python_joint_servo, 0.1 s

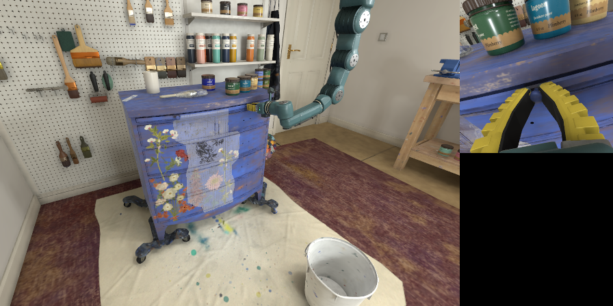R joints 3 -5 5 77 -83 -79 102, 336 -250 804, 12 -98 -17, -99 -12 0, 10. Torso joints 321. Base. Camera 1001 660 1119, -45 -76 -47, -86 51 1
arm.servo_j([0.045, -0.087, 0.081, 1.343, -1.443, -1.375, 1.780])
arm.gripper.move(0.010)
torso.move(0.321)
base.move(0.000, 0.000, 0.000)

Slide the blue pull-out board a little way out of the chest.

arm.servo_j([-0.009, -0.089, 0.082, 1.344, -1.431, -1.428, 1.788])
arm.gripper.move(0.001)
